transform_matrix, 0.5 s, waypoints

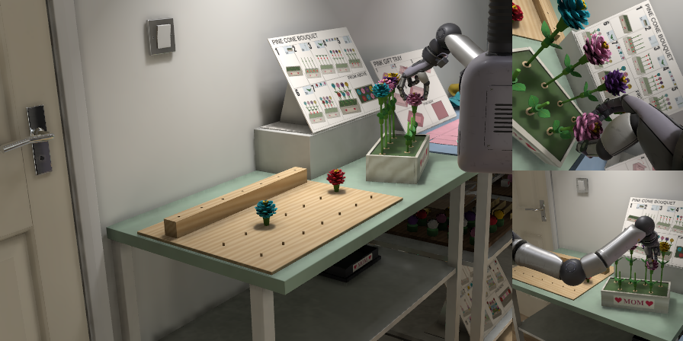R 266 -670 967, -2 -15 -99, 99 -11 -1, 43, tips 13 9 104, 20 65 105, 5 63 105, -8 36 47. Base. Camera 102 1307 1311, 31 -91 -27, -95 -31 -5
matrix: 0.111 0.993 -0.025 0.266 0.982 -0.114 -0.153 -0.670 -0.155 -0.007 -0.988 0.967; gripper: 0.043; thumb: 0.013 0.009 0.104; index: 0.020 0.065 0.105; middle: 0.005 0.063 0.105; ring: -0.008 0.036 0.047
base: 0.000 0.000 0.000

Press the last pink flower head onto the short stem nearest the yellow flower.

matrix: 0.110 0.994 -0.029 0.267 0.984 -0.113 -0.137 -0.673 -0.140 -0.013 -0.990 0.982; gripper: 0.028; thumb: 0.016 0.045 0.095; index: 0.018 0.047 0.101; middle: 0.005 0.048 0.100
